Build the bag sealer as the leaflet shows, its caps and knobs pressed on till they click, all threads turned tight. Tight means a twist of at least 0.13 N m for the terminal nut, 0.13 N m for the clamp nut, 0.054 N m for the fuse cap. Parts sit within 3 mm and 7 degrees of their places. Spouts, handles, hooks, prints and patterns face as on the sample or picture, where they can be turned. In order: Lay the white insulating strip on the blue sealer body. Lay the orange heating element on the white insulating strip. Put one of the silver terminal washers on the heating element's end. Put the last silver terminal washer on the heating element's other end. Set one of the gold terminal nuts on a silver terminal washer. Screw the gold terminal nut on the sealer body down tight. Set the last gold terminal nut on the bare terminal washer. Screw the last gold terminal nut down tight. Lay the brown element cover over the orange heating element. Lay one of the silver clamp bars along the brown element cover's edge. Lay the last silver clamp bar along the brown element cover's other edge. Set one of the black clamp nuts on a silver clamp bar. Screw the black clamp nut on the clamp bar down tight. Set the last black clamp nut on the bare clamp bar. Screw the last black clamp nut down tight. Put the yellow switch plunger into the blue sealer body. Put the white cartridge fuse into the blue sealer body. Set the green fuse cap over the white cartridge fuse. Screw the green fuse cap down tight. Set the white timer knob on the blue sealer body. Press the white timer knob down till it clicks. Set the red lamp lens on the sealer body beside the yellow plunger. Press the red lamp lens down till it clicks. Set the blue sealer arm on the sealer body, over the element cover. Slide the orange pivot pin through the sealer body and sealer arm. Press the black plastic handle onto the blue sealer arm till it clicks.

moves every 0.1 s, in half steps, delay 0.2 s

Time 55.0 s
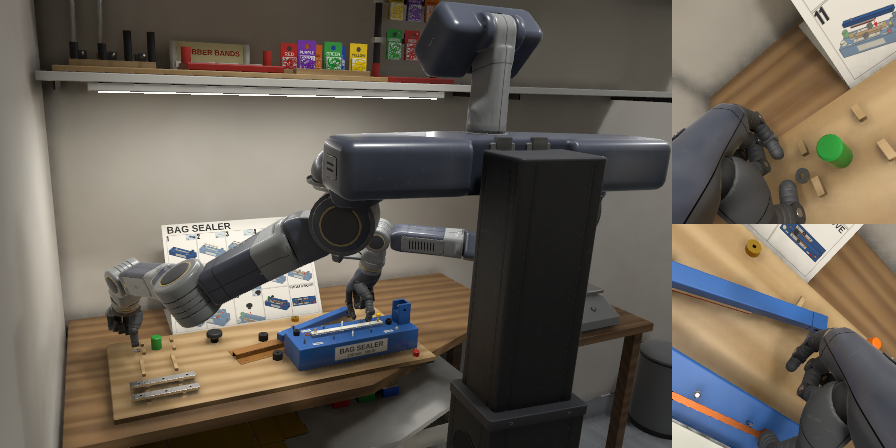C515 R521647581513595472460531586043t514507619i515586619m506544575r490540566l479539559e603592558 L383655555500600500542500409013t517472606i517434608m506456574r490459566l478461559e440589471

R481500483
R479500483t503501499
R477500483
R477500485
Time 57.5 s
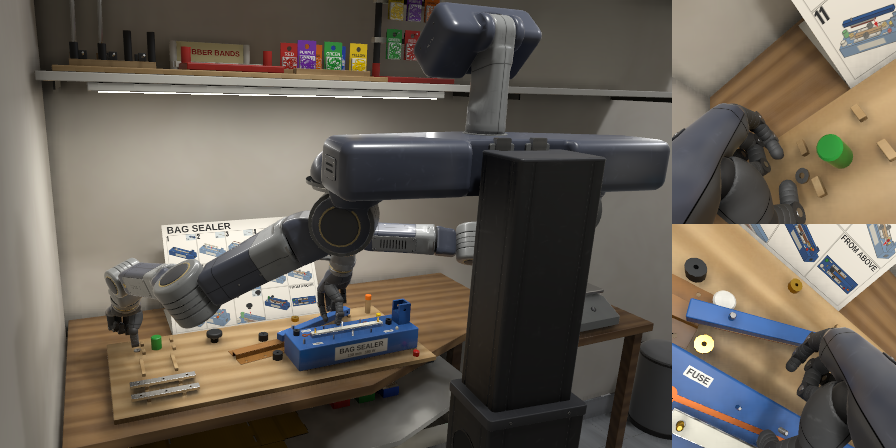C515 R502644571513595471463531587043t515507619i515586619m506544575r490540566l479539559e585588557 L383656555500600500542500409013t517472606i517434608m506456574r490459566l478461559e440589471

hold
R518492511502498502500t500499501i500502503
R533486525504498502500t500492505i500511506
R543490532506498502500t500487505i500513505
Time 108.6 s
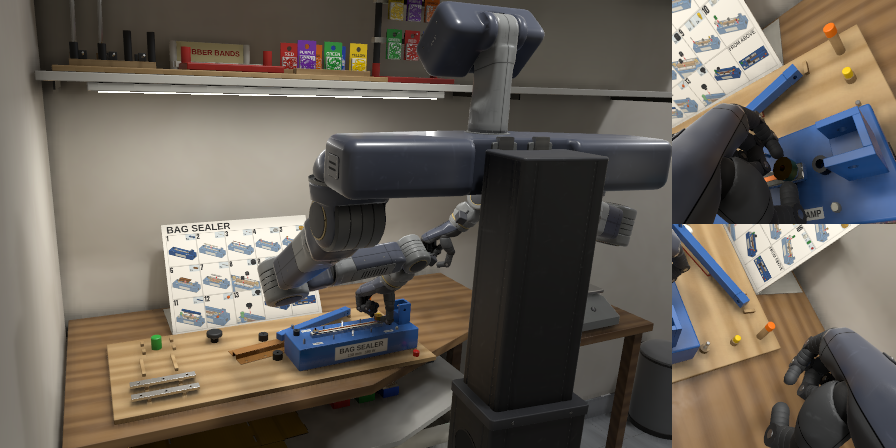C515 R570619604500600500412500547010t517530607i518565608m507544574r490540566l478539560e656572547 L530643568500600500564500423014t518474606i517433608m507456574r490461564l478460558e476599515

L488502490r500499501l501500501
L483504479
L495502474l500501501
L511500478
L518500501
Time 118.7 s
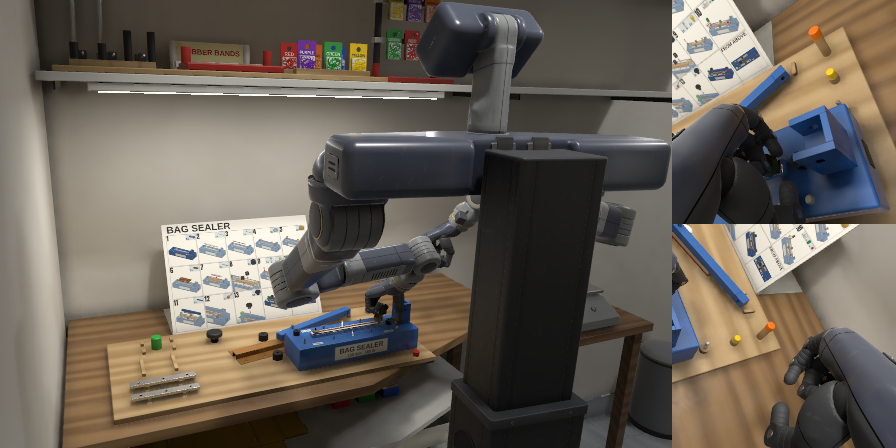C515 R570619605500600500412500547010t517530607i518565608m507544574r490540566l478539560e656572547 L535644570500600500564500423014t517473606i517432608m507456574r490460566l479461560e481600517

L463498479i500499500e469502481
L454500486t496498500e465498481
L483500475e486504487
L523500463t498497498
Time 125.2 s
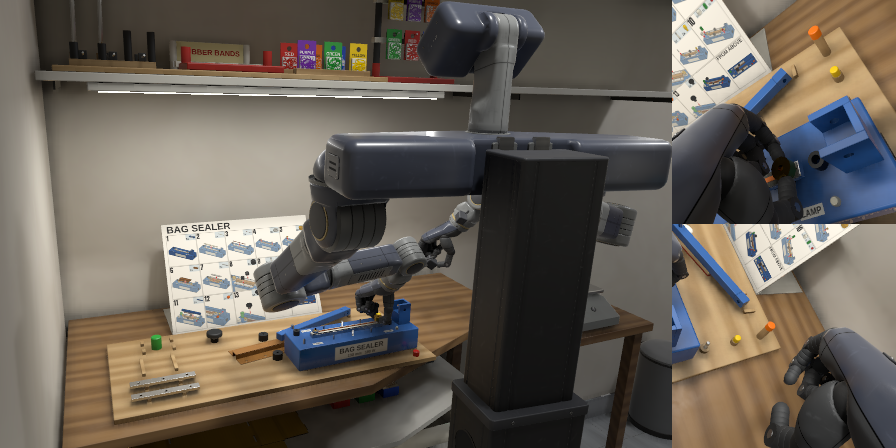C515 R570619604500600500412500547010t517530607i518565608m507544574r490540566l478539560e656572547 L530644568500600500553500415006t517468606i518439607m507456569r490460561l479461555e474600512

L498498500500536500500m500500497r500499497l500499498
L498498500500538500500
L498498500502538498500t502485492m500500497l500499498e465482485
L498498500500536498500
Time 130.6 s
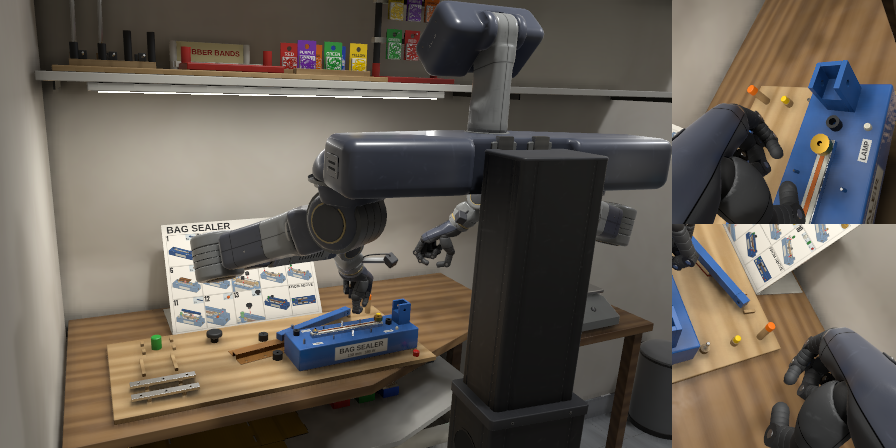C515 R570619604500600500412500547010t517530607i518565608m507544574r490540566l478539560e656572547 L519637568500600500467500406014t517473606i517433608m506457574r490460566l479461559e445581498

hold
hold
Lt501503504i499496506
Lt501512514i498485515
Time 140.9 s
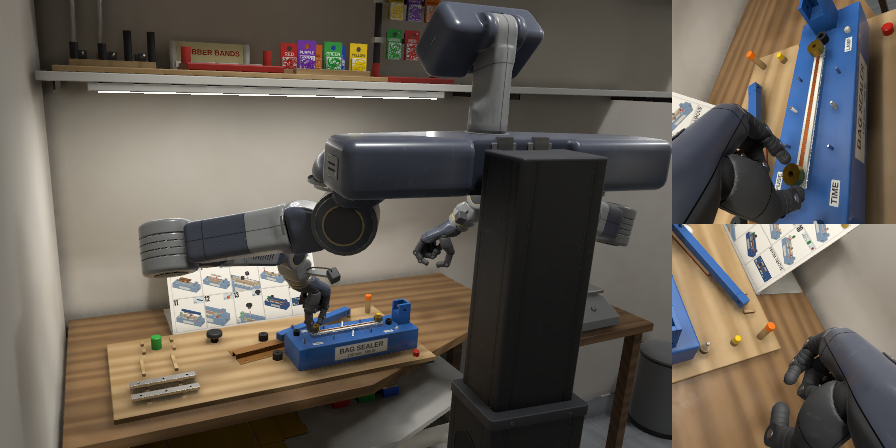C515 R570619604500600500412500547010t517530607i518565608m507544574r490540566l478539560e656572547 L492638551496600503450500413013t515473624i515434625m507456572r490459563l479461558e432569469

L500484498500498500500
L500476498498486498500e498492500
L500474498498474496500
L500480498498472494500
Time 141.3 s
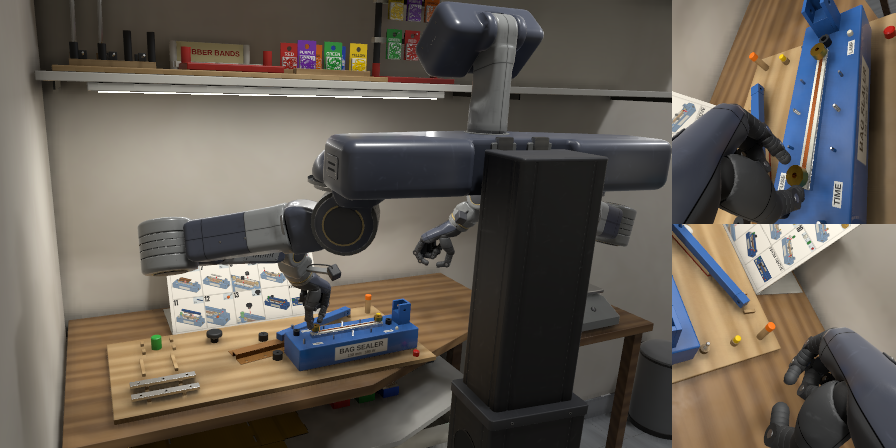C515 R569619604500600500412500547010t517530607i518565608m507544574r490540566l478539560e656572547 L492636551496600502452500412013t515473624i515434625m507456574r490459565l479461560e432568469

L498488498498474494500
L498494498498484498500
hold
hold
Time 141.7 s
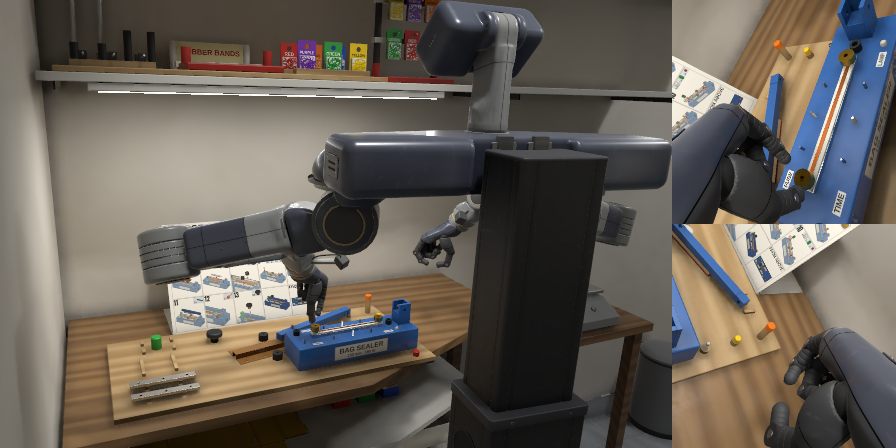C515 R570619604500600500412500547010t517530607i518565608m507544574r490540566l478539560e656571547 L492632551500600500470500405013t515473624i515434625m507456574r490459565l479461560e433571467

hold
hold
L502498498
hold
L502500498
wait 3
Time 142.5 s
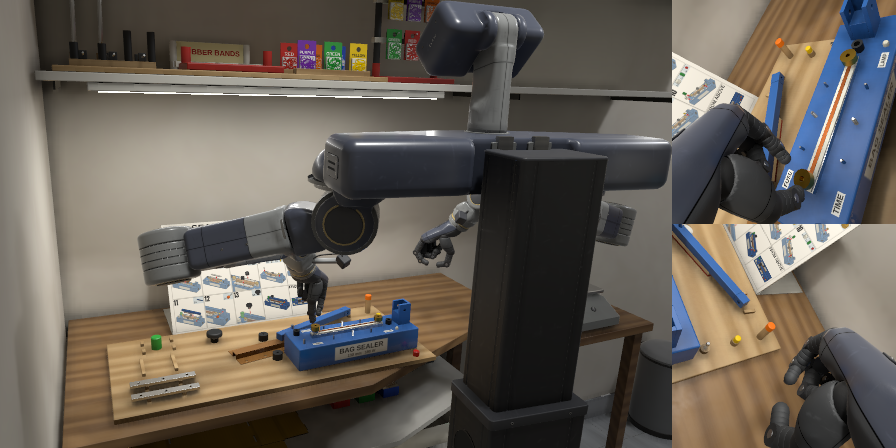C515 R570619604500600500412500547010t517530607i518565608m507544574r490540566l478539560e656571547 L492632551500600500471500404013t515473624i515434625m507456574r490459565l479461560e433572467

Lt500501500i499498500
Lt500509502i499488502
Lt500523502i499474502
Lt500533500i500467499
Lt500530497i501474496
Li501486496
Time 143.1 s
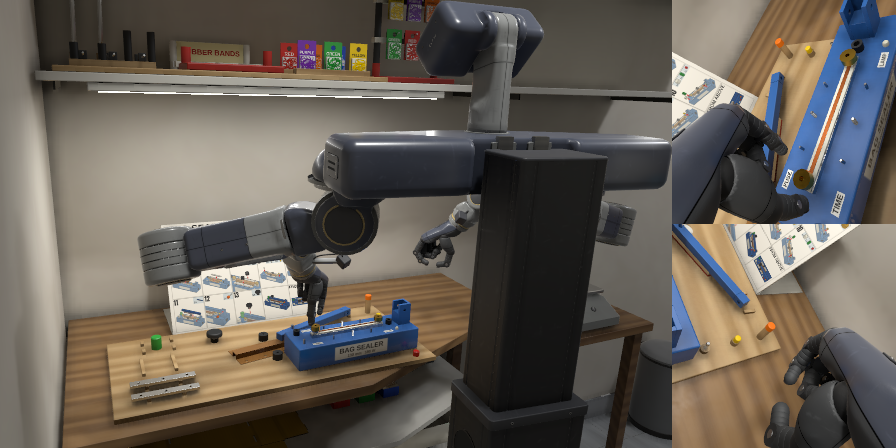C515 R570619604500600500412500547010t517530607i518565608m507544574r490540566l478539560e656571547 L492632551500600500471500404038t515488627i514414628m507456574r490459565l479461560e433572467

hold
hold
hold
L500498496500494500500t500491501i500504500
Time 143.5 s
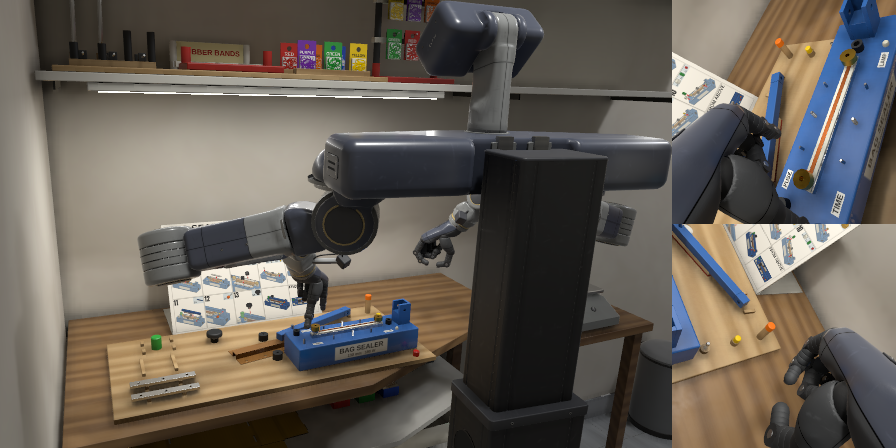C515 R570619604500600500412500547010t517530607i518565608m507544574r490540566l478539560e656571547 L492632551500600500471500404069t515511623i515399625m507456574r490459565l479461560e433572467

L500498496500488500500t501485501i500511500
L502498498500486500500t500485499
L500500500500484500500t500489493
L500500498500480500500t500488486i500508488
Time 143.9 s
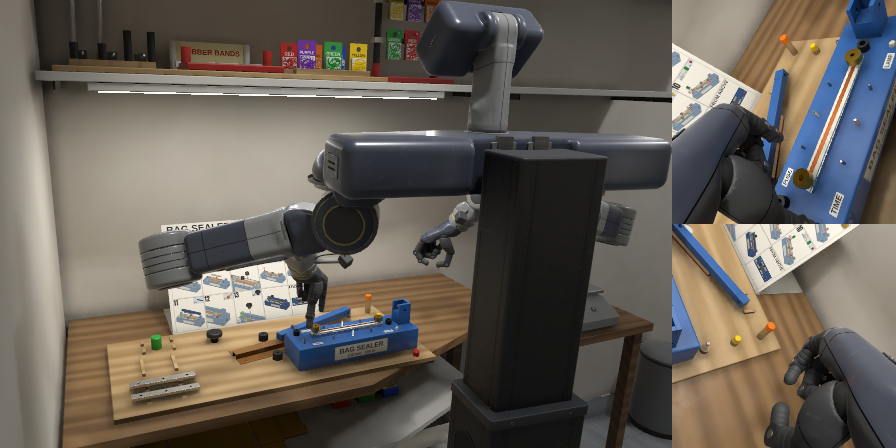C515 R570619604500600500412500547010t517530607i518565608m507544574r490540566l478539560e656571547 L492632551500600500476500403054t515501624i515408627m507456574r490459565l479461560e433573467

L500498498500478500500t501490484i501512482
L500498498502478500500t501488489i501510484
L500500498502476500500t501488494i501509492e508520508
L500500498500476500500i501510498
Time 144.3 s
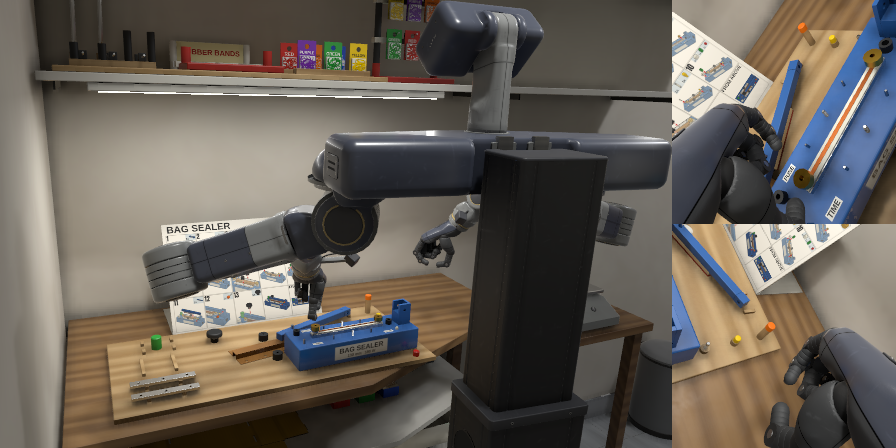C515 R570619604500600500412500547010t517530607i518565608m507544574r490540566l478539560e656571547 L492632551500600500492500400032t516486610i516421612m507456574r490459565l479461560e435578467

L500500498498476500500t501496499i501505500
L500498498500474500500t501500500i501505500
L500498498500474500500t500501500i500503500
L500500496500474500500i500503500
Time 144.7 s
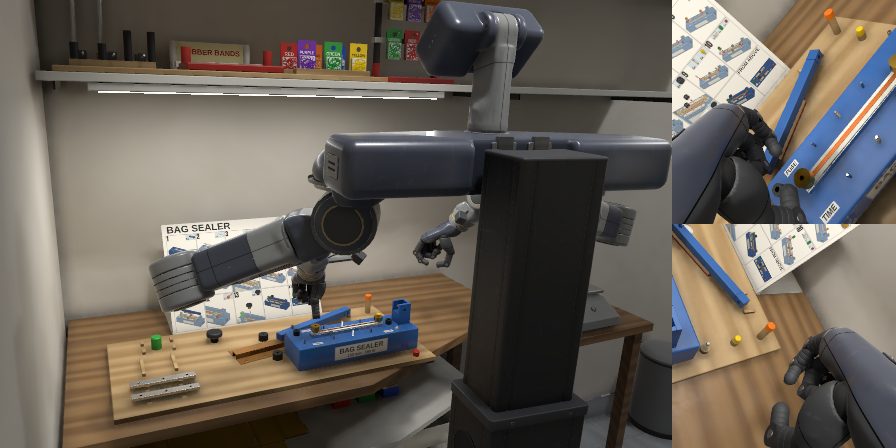C515 R570619604500600500412500547010t517530607i518565608m507544574r490540566l478539560e656572547 L492632551500600500511500401018t517476606i517430608m507456574r490459565l479461560e437583469

L500500496500474502500t500497500
L500504498500474502500t500499499i500502499
L500510498500474500500t500498500i500501500
L500512498500474500500i500502500
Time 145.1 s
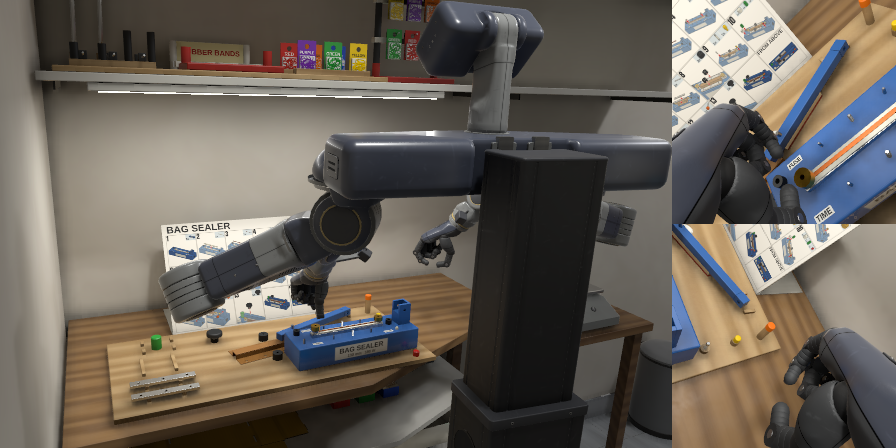C515 R570619604500600500412500547010t517530607i518565608m507544574r490540566l478539560e656571547 L492632551500600500531500405016t517475606i517433608m507456574r490459565l479461560e440589473

L500514498500476500500t500497500i500503499m500500498r500500499l500499498
L500514498500478500500t500499500i500499500m499500500r500500501l500499500e513516519
L500514498500480502500l500500501
L500514498500480502500
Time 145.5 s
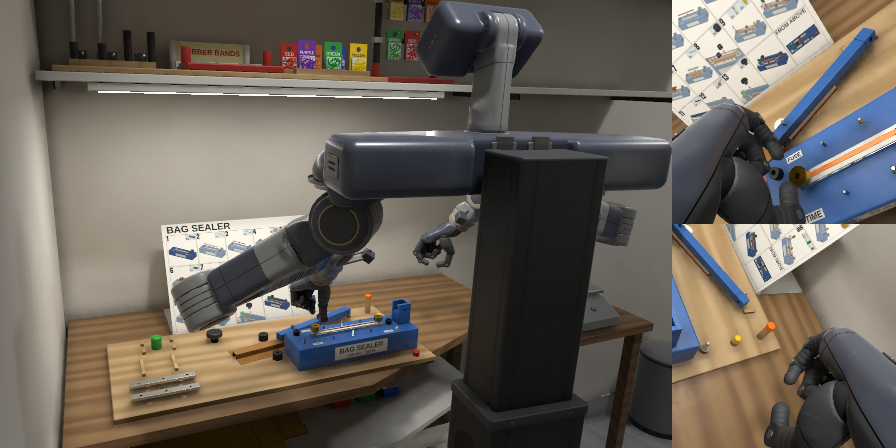C515 R570619604500600500412500547010t517530607i518565608m507544574r490540566l478539560e656571547 L492635551501600500549500413013t517473606i518435607m507456573r490459565l479461559e444595476

L500514498500482500500m500500501
L500514498500484500500
L498514498500488500500
L500508496500494500500
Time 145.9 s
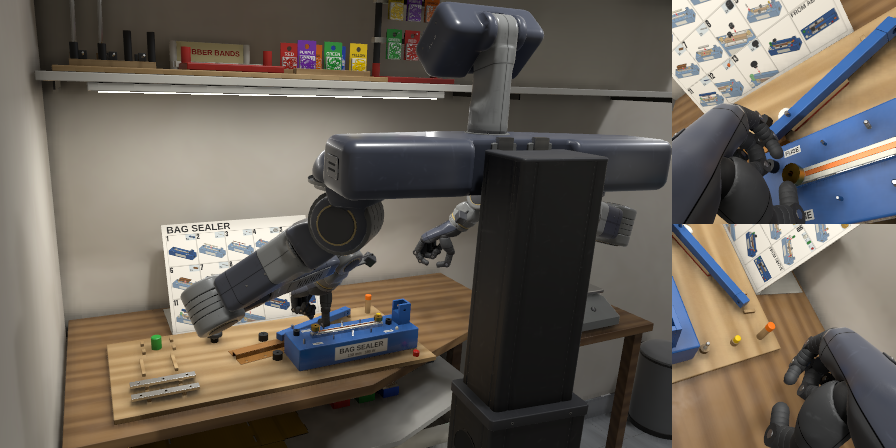C515 R570619604500600500412500547010t517530607i518565608m507544574r490540566l478539560e656572547 L492639551500600500561500421014t517473606i517433608m506456574r490459566l479461560e448598479

hold
hold
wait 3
L498498500
hold
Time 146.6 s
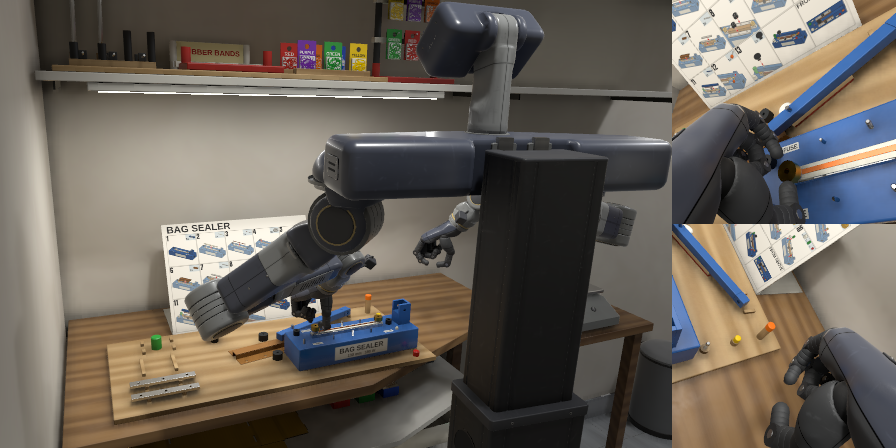C515 R570619604500600500412500547010t517530607i518565608m507544574r490540566l478539560e656572547 L492640551500600500564500423014t517473606i517433608m506456574r490459566l479461560e449600480

hold
hold
L488514488
L479528475
L491520472
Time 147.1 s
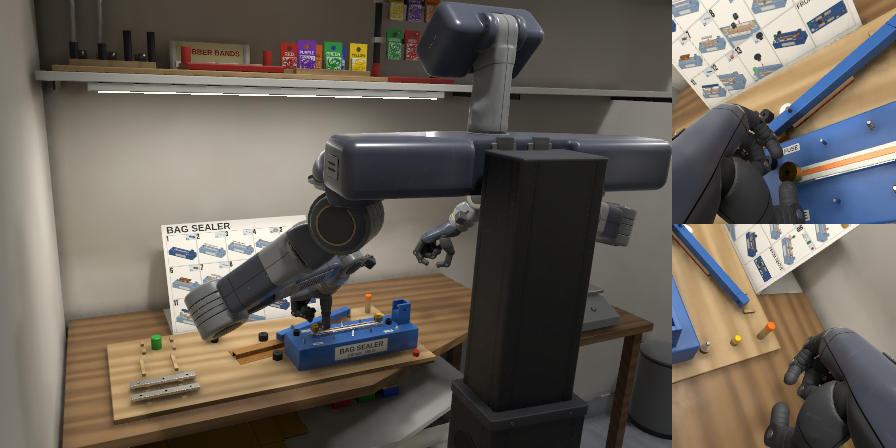C515 R570619604500600500412500547010t517530607i518565608m507544574r490540566l478539560e656572547 L492640551500600500564500423014t517473606i517433608m506456574r490459566l479461560e449600480

L511504478
L518500501e507504518
L521500521e513504534
L535500517e521512539
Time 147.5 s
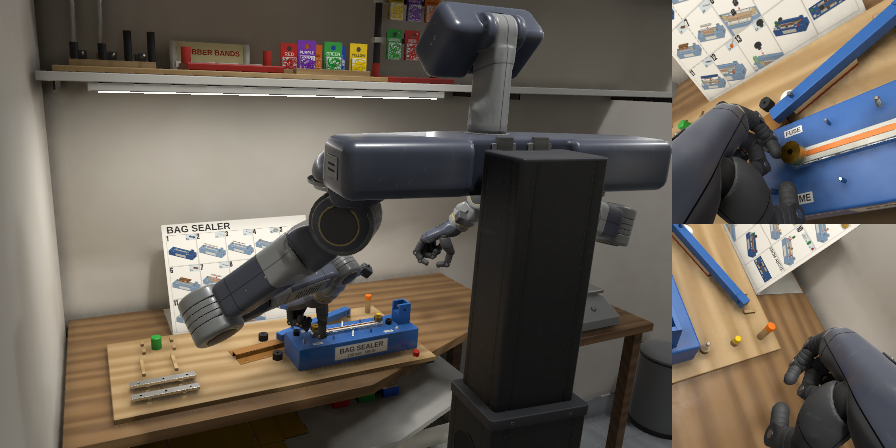C515 R569619604500600500412500547010t517530607i518565608m507544574r490540566l478539560e656572547 L490644546500600500564500423014t517473606i517433608m506456574r490459566l479461560e448600474

L544500510e525516537
L511498522i501505499e511504524
L473498535e494490510
L463498515e486488489
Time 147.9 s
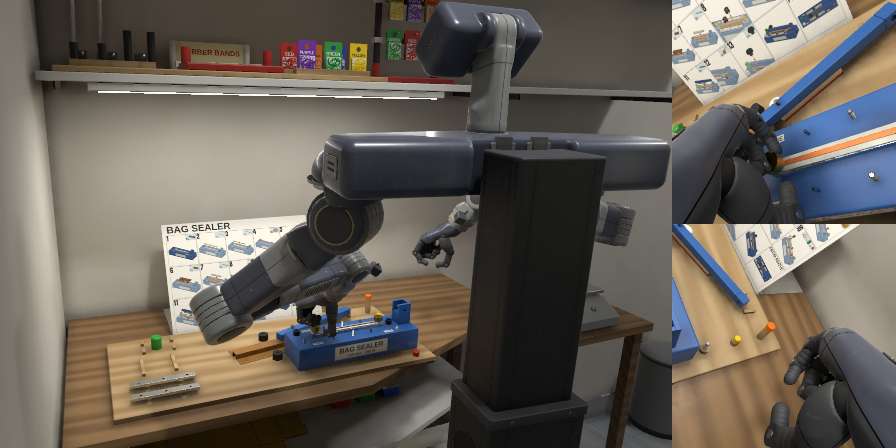C515 R569619605500600500412500547010t517530607i518565608m507544574r490540566l478539560e656572547 L496644550500600500564500423016t517473606i517429609m506456574r490459566l479461560e452602481

L471500483i499500500e485492471
L463500479e481490463
L454498486e479486463
L481498475t497496499e491496474
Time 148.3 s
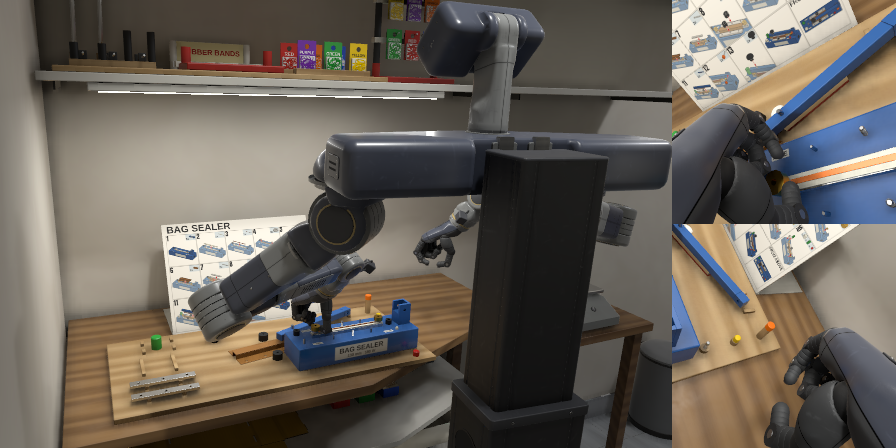C515 R570619604500600500412500547010t517530607i518565608m507544574r490540566l478539560e656572547 L491644553500600500564500423015t519475607i517433608m506456574r490459566l479461560e450601479

L523500461e506508488
L537500481e516514513
L530498513t501500500e517512531
L535500515e523514539
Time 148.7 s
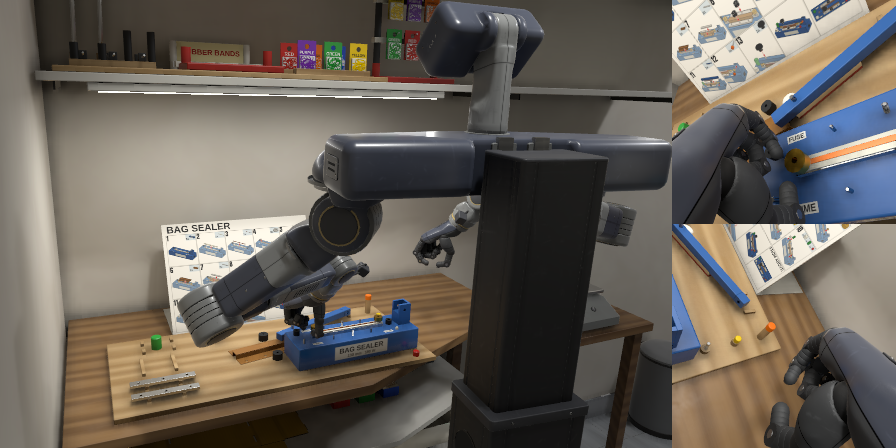C515 R569619604500600500412500547010t517530607i518565608m507544574r490540566l478539560e656572547 L489644547500600500564500423013t517473606i517433608m506456574r490459566l479461560e448600474

L544500510t500501500i500502499e525514537
L511500522e511504526
L473498535500500500500i501506498e494490510
L463498515i500502500e486488489
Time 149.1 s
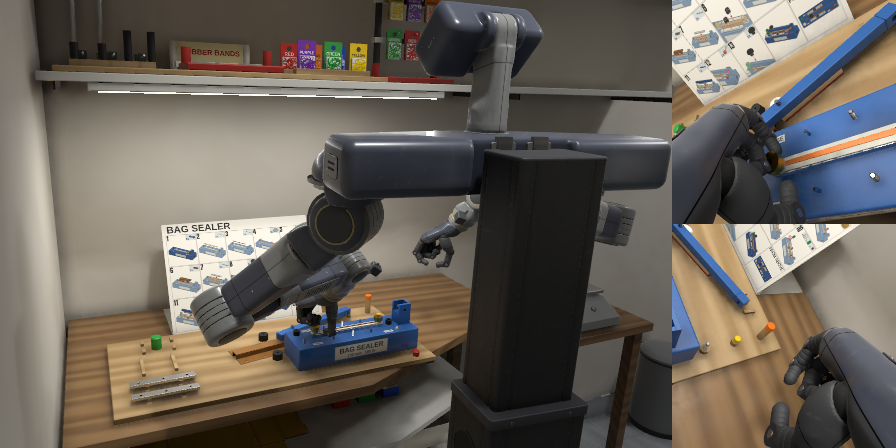C515 R569619605500600500412500547010t517530607i518565608m507544574r490540566l478539560e656571547 L496644550500600500564500423015t518473606i517429609m506456574r490459566l479461560e453603481

L471500483i500501500
L463500479i500499500
L454500486
L481500475t496497498
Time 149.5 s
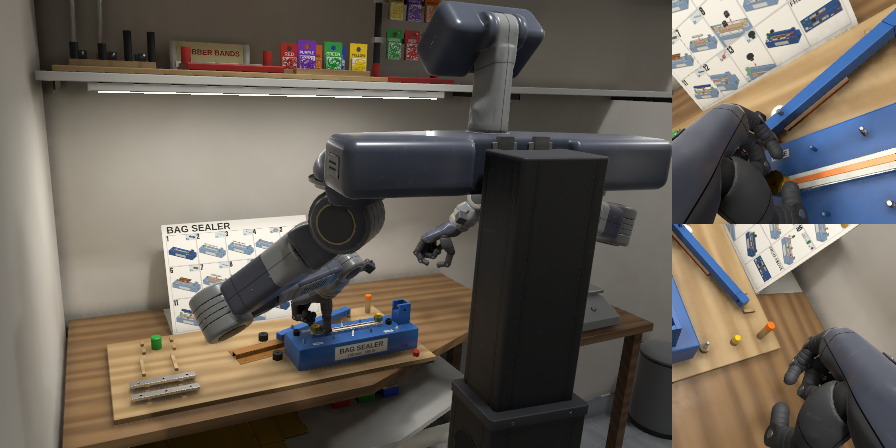C515 R570619604500600500412500547010t517530607i518565608m507544574r490540566l478539560e656571547 L492644553500600500564499423015t520475607i517434608m506456574r490459566l479461560e451601479

L521500461t498496498
L537500481t500499499e511510514
L530498513t501500500
L535498515
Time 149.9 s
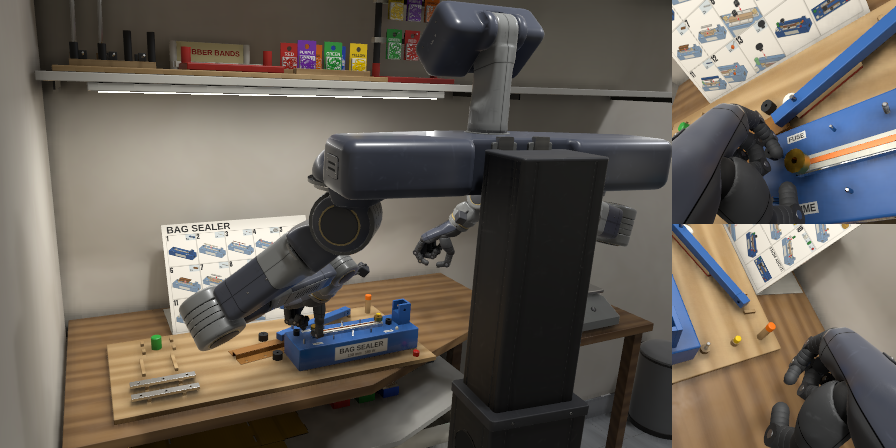C515 R569619604500600500412500547010t517530607i518565608m507544574r490540566l478539560e656572547 L489644547500600500564500423014t516473606i517433608m506456574r490459566l479461560e449601473

L544498508i500502500
L511500522
L471500537i501506498
L463498515i500502499
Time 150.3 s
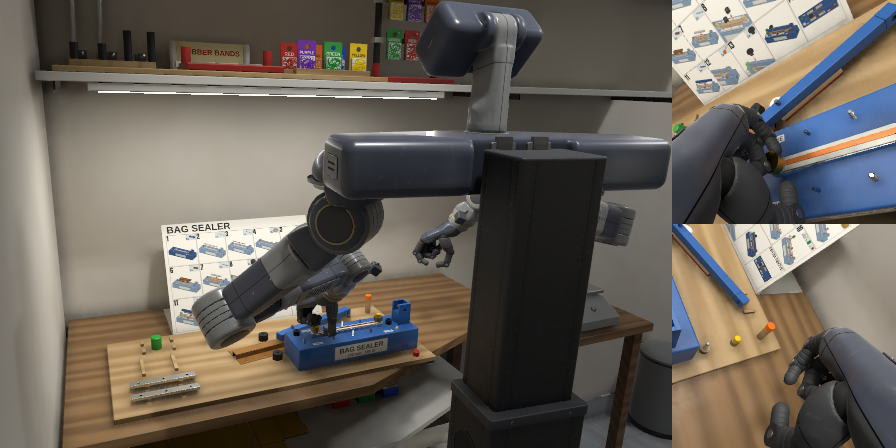C515 R569619605500600500412500547010t517530607i518565608m507544574r490540566l478539560e656572547 L496644550500600500564500424016t517473606i517429609m506456574r490459566l479461560e453604480

L471498483e481488473
L463500479i500499500e477484465
L455500484e479486465
L481498473t496496498e491496474
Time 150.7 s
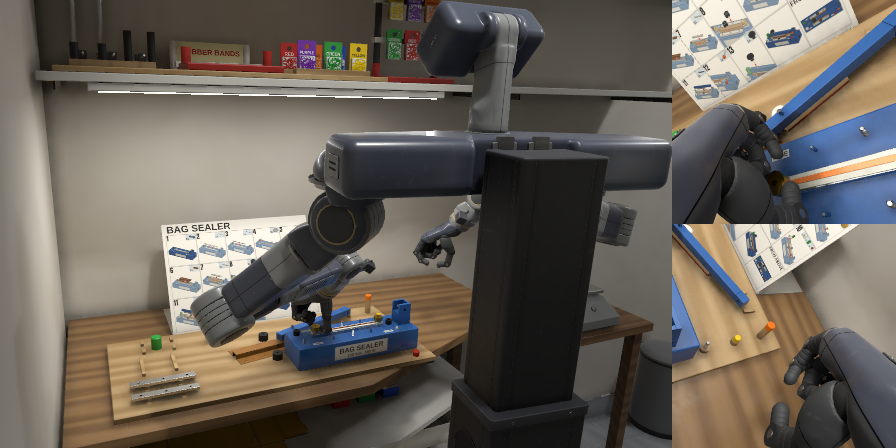C515 R570619604500600500412500547010t517530607i518565608m507544574r490540566l478539560e656571547 L491644553500600500564500423015t520475607i517434607m506456574r490459566l479461560e451602478

L521500463t498496498e504508488
L537502483
L532498513t500500501
L535498515
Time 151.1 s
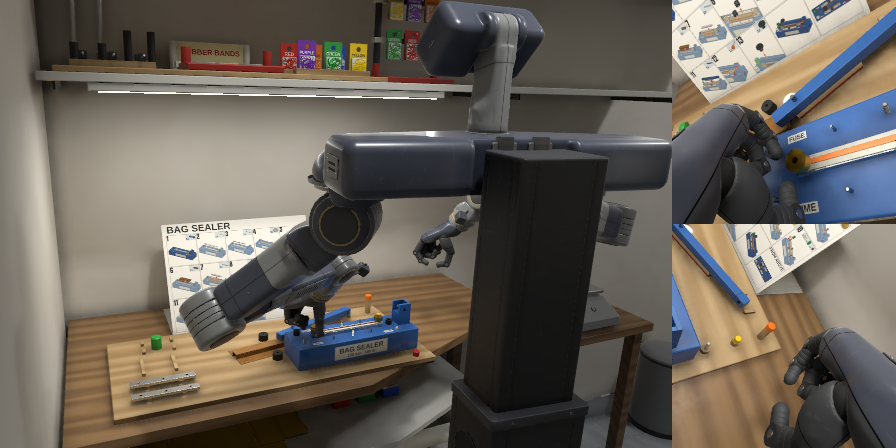C515 R569619604500600500412500547010t517530607i518565608m507544574r490540566l478539560e656572547 L489644547500600500564500423014t517473606i517433607m506456574r490459566l479461560e449601473

L542500508t501501500i500502500
L511500522i501505499
L473498535i501506499
L462498513i500502500e482486491
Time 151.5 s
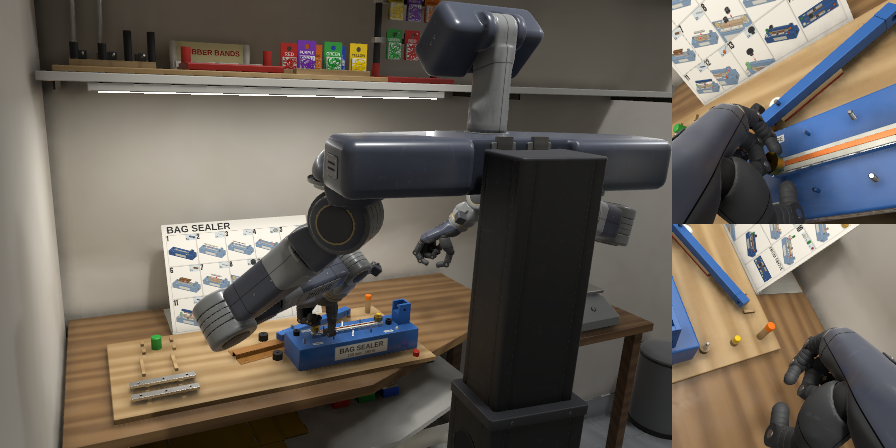C515 R569619605500600500412500547010t517530607i518565608m507544574r490540566l478539560e656572547 L496644550500600500565500424015t517473607i517429608m506456574r490459566l479461560e454605479

L471500483i499500500e481488473
L463500481i500499500
L454500486t497498500i500499500
L481498473t495496499
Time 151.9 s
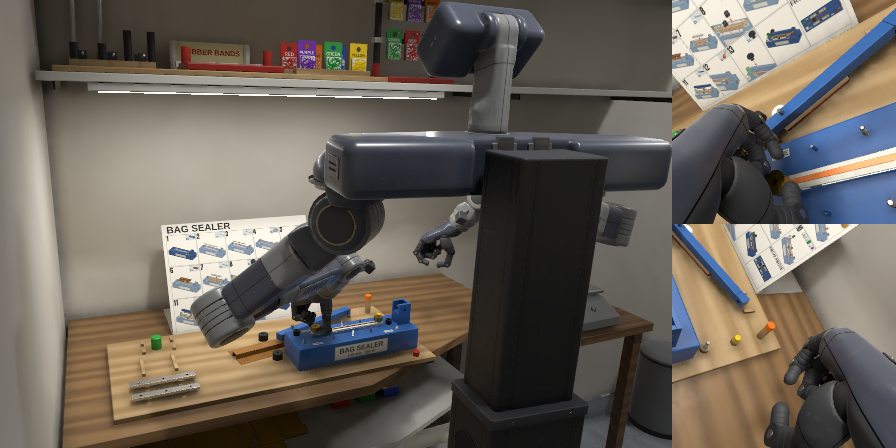C515 R570619604500600500412500547010t517530607i518565608m507544574r490540566l478539560e656572547 L491644553500600500564500423015t520475607i517434608m506456574r490459566l479461560e451603478

L519500463t497496498
L535502483t499499499
L532498511t501500500
L538498513e518510541
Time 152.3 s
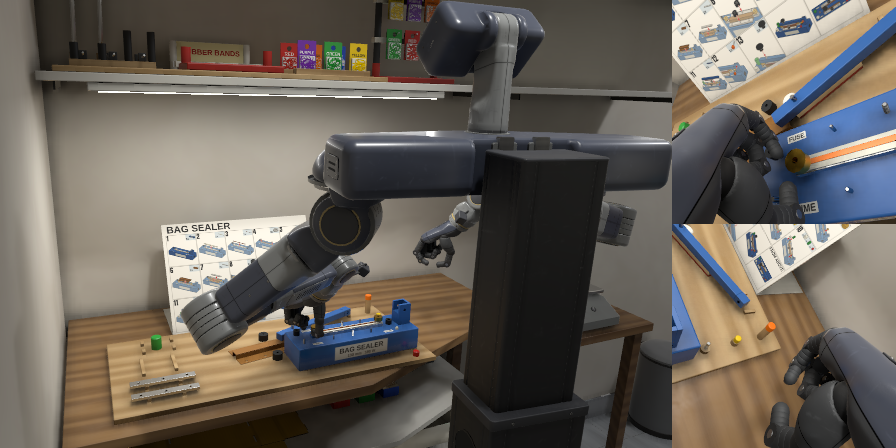C515 R569619604500600500412500547010t517530607i518565608m507544574r490540566l478539560e656572547 L489644547500600500564500423013t516473607i517433608m506456574r490459566l479461560e450603472

L544500506e521510539
L522500513i501505499e513504527
L489498522i501506498
L470498507
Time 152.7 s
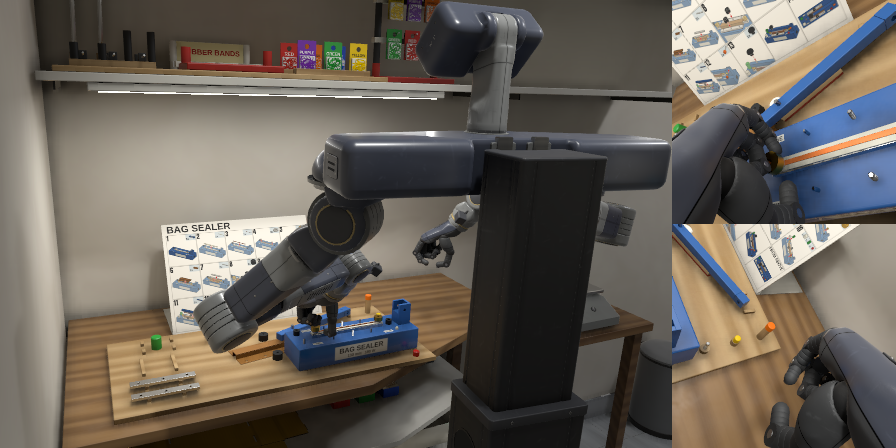C515 R569619605500600500412500547010t517530607i518565608m507544574r490540566l478539560e656572547 L496644550500600500565500424016t517473607i517428609m506456574r490459566l479461560e454605479

L469500485i500500499
L483500483i500499501
Li500499501
hold
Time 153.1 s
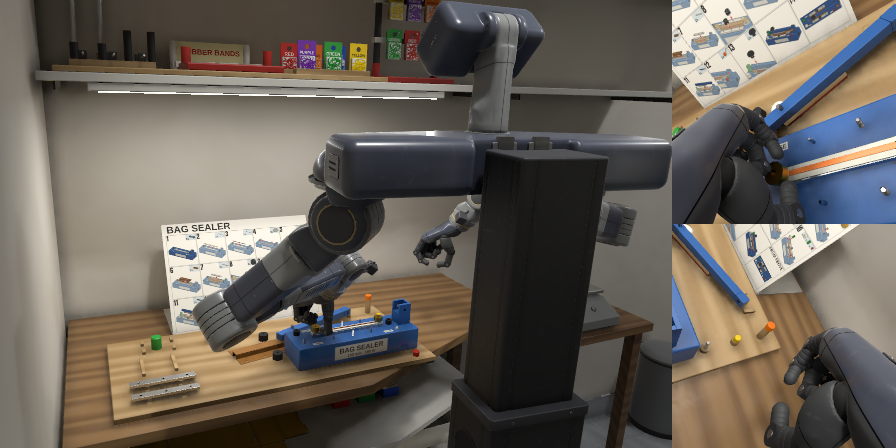C515 R570619604500600500412500547010t517530607i518565608m507544574r490540566l478539560e656572547 L492644551500600500564500423013t517473607i518434607m506456574r490459566l479461560e453604477

hold
L486498489
L479498479
L493498474
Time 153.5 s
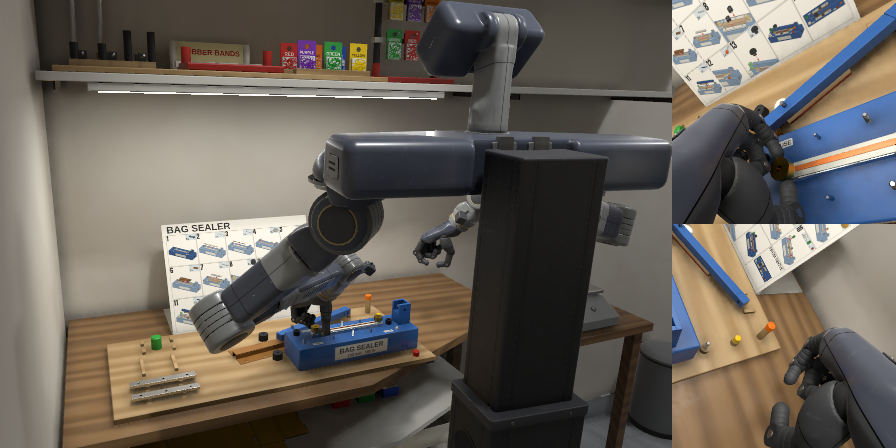C515 R570619604500600500412500547010t517530607i518565608m507544574r490540566l478539560e656572547 L492644551500600500564500423013t517473607i518433608m506456574r490459566l479461560e452604476

L509500476
L518500499
L521500521e513506536
L535500519e516508543
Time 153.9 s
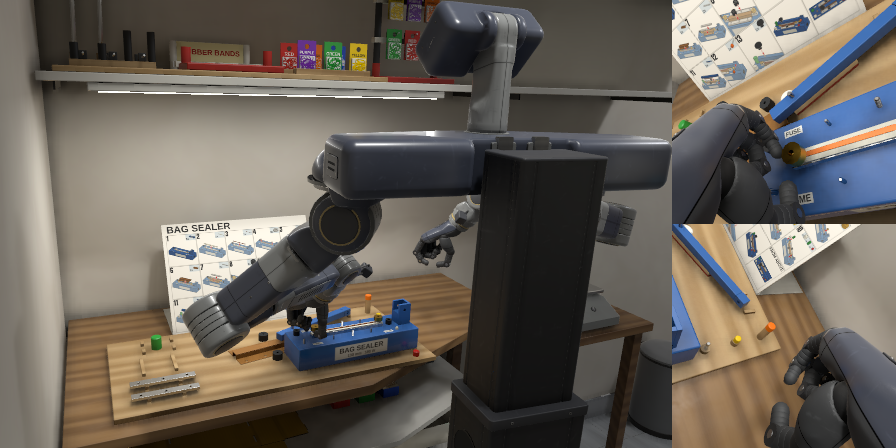C515 R569619604500600500412500547010t517530607i518565608m507544574r490540566l478539560e656572547 L490644546500600500564500423013t517473607i518433608m506456574r490459566l479461560e451603471

L544500510i500502499
L513500523i500504498
L473498537i500505498
L463498515i500501500
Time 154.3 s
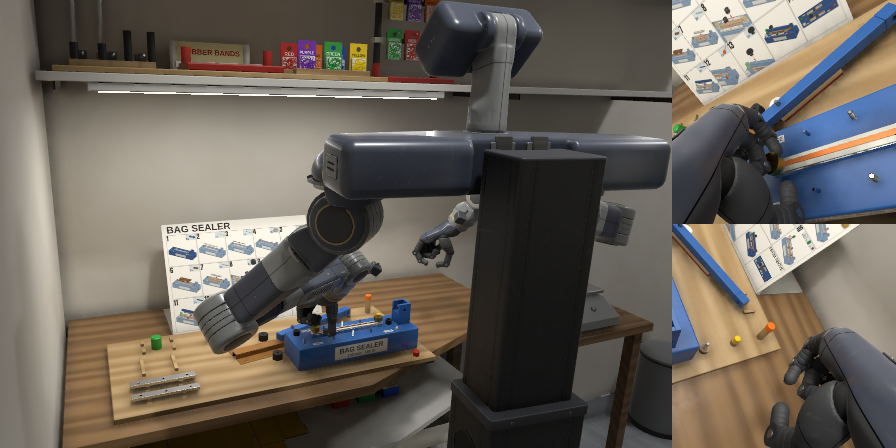C515 R569619605500600500412500547010t517530607i518565608m507544574r490540566l478539560e656571547 L496644550500600500564500424015t517473607i517429609m506456574r490459566l479461560e454605479

L471498483
L463500479
L453500484e477484465
L479498473t495496498e487492473
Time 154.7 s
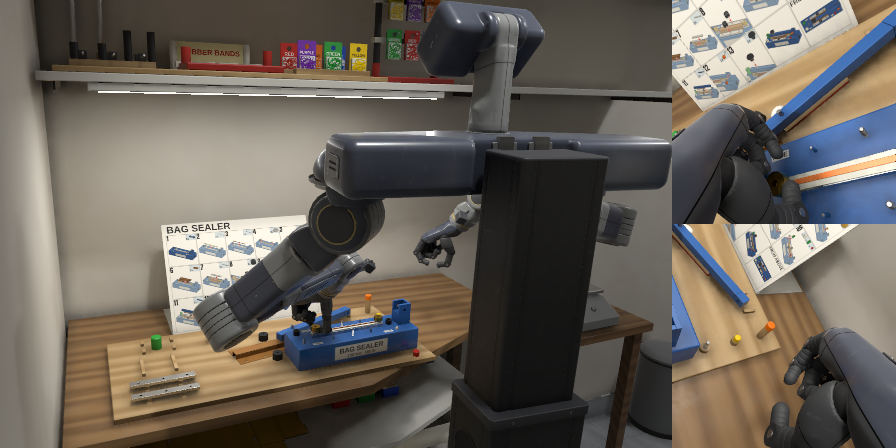C515 R570619604500600500412500547010t517530607i518565608m507544574r490540566l478539560e656571547 L492644553500600500564500423015t520474607i517433608m506456574r490459566l479461560e453604477

L519500463t497495497e503506486
L537502481t499499499
L530498511t501500500
L537498515
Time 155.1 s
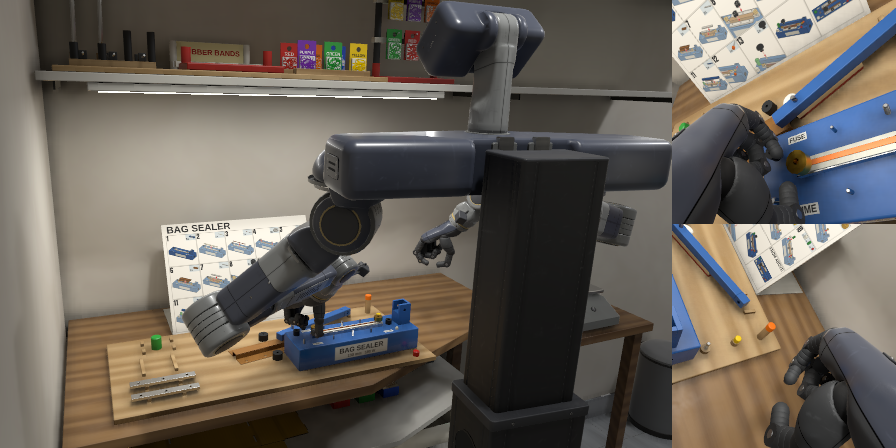C515 R569619604500600500412500547010t517530607i518565608m507544574r490540566l478539560e656572547 L489644547500600500564500423014t516473606i517433608m506456574r490459566l479461560e451603471

L544498510
L511500522
L471500537i501505498
L463498515i500502499e482486493
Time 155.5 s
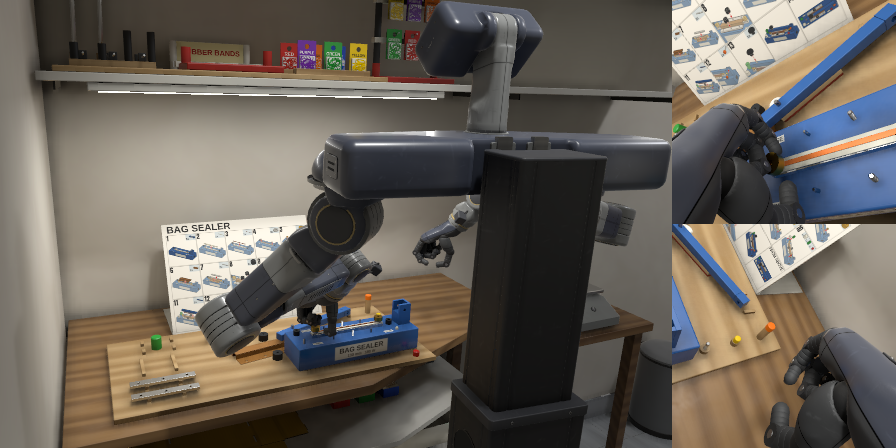C515 R569619605500600500412500547010t517530607i518565608m507544574r490540566l478539560e656572547 L496644550500600500565500424015t517473606i517429609m506456574r490459566l479461560e455606478

L471500483i500501500
L463500479
L455498484i500499500
L479498473t495497498
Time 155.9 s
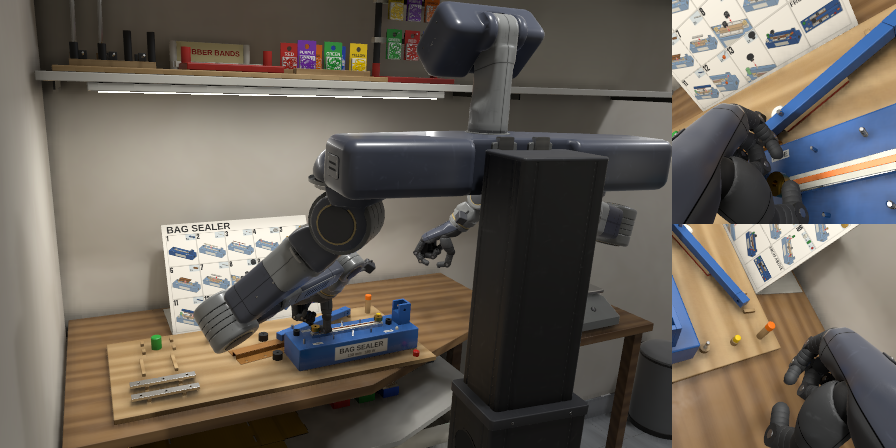C515 R570619604500600500412500547010t517530607i518565608m507544574r490540566l478539560e656572547 L491644553500600500564500423015t520475607i517433607m506456574r490459566l479461560e453605477

L517500463t496496497
L535502483t499498499
L530500511t501500500
L538498513e517508539
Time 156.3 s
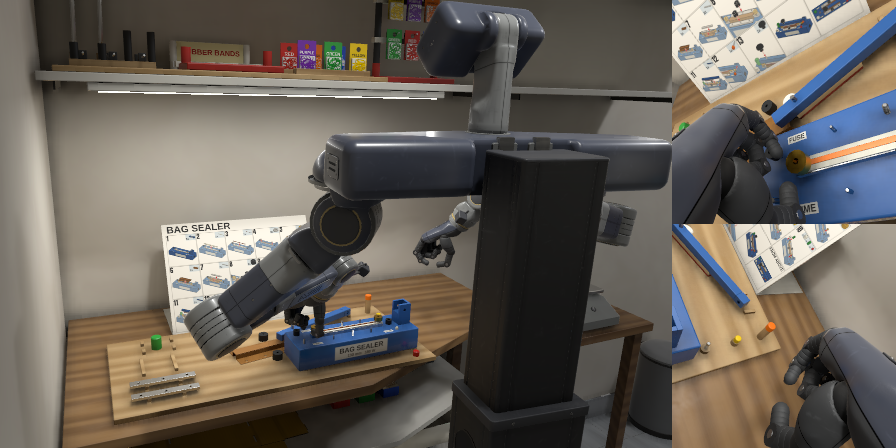C515 R569619604500600500412500547010t517530607i518565608m507544574r490540566l478539560e656572547 L489644547500600500564500423014t516473606i517433608m506456574r490459566l479461560e452605471

L542498508i500502500
L511500522i501505499
L473500537i501506498
L463498515i500502499
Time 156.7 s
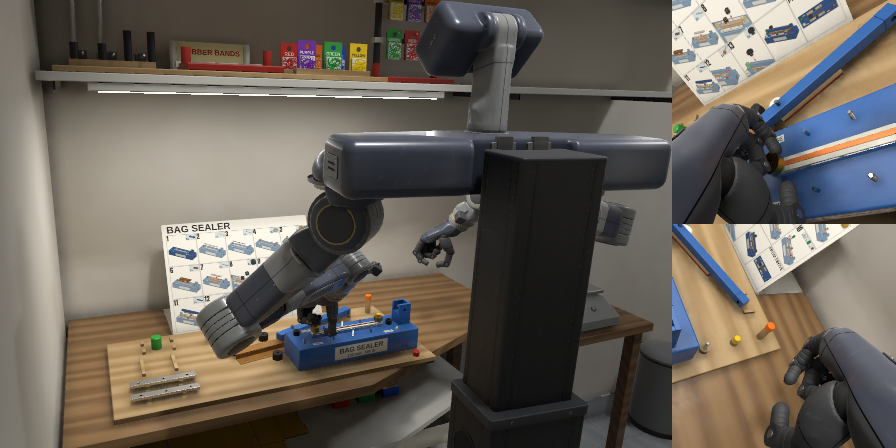C515 R569619605500600500412500547010t517530607i518565608m507544574r490540566l478539560e656571547 L496644550500600500565500424016t517473606i517429609m506456574r490459566l479461560e456607478

L471498483i499500500
L463498479i500499501
L455500484t497498500e477484467
L479500473t495496499e487492475
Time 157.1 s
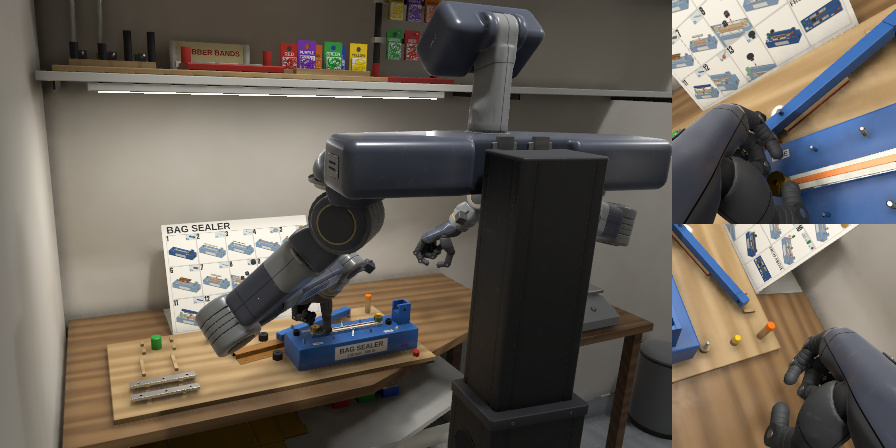C515 R570619604500600500412500547010t517530607i518565608m507544574r490540566l478539560e656571547 L491644553500600500564500423015t520475607i517434607m506456574r490459566l479461560e454606476

L519500463t497495498e503506486
L535500483t499498499
L530498513t501500500
L537498515t501501500
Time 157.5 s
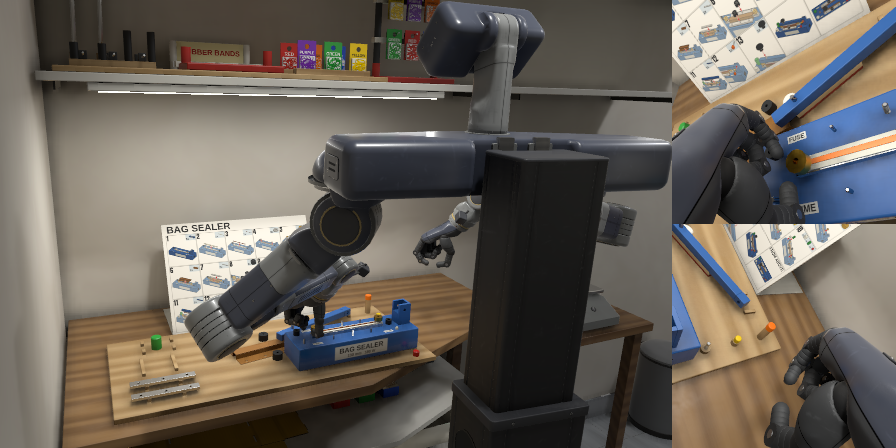C515 R569619604500600500412500547010t517530607i518565608m507544574r490540566l478539560e656572547 L489644547500600500564500423013t516473607i518433608m506456574r490459566l479461560e452605470

L544500508
L511500520i500504498
L471498537i500505498
L461498515i500501499
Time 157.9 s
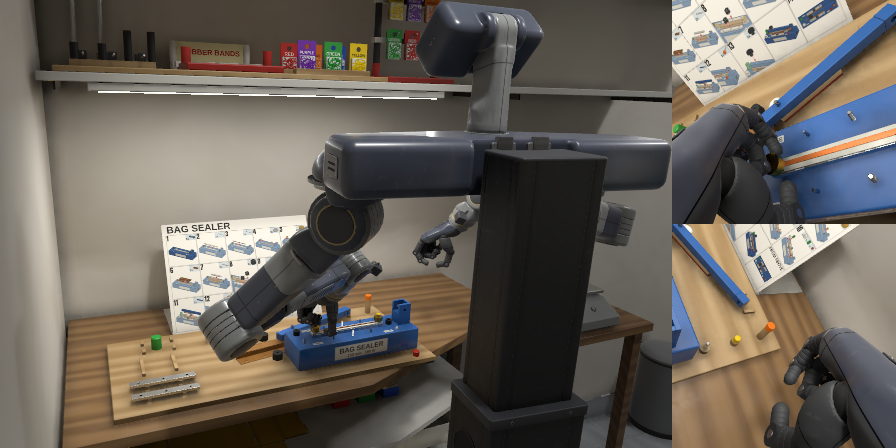C515 R569619605500600500412500547010t517530607i518565608m507544574r490540566l478539560e656572547 L496644550500600500565500424015t517473606i517430609m506456574r490459566l479461560e457608477

L471500483e481490471
L463500479e477486465
L455500484
L479500473t495496498
